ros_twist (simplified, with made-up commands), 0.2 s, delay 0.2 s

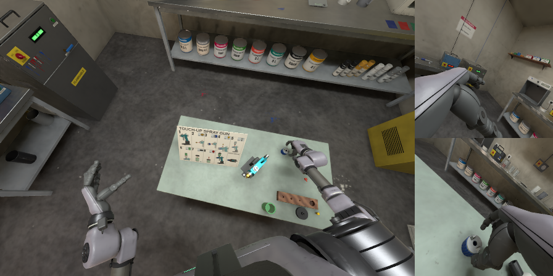R 294 -620 66, 2 -1 -100, 93 -36 2, 37, tips 15 10 124, 24 82 126, 5 43 74, -11 40 66, -27 38 59. L 383 286 451, 78 -52 -36, -61 -76 -22, 96, tips 15 12 123, 26 -105 124, 5 -106 125, -16 -106 122, -40 -102 103. Base. Head -18 69. Camera 213 -17 958, 34 -11 -93, -31 -95 0

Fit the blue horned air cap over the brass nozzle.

right_twist: {linear: {x: 0.002, y: 0.003, z: -0.058}, angular: {x: 0.00, y: 0.00, z: 0.00}}
right_gripper: {position: 0.037}
right_thumb: {thumb_x: 0.000, thumb_y: 0.000, thumb_z: 0.000}
right_index: {index_x: 0.000, index_y: 0.000, index_z: 0.000}
right_middle: {middle_x: 0.000, middle_y: 0.000, middle_z: 0.000}
right_ring: {ring_x: 0.000, ring_y: 0.000, ring_z: 0.000}
right_little: {little_x: 0.000, little_y: 0.000, little_z: 0.000}
left_twist: {linear: {x: 0.000, y: 0.000, z: 0.000}, angular: {x: 0.00, y: 0.00, z: 0.00}}
left_gripper: {position: 0.096}
left_thumb: {thumb_x: 0.000, thumb_y: 0.000, thumb_z: 0.000}
left_index: {index_x: 0.000, index_y: 0.000, index_z: 0.000}
left_middle: {middle_x: 0.000, middle_y: 0.000, middle_z: 0.000}
left_ring: {ring_x: 0.000, ring_y: 0.000, ring_z: 0.000}
left_little: {little_x: 0.000, little_y: 0.000, little_z: 0.000}
cmd_vel: {linear: {x: 0.000, y: 0.000}, angular: {z: 0.00}}
head: {pan: 0.00, tilt: 0.00}
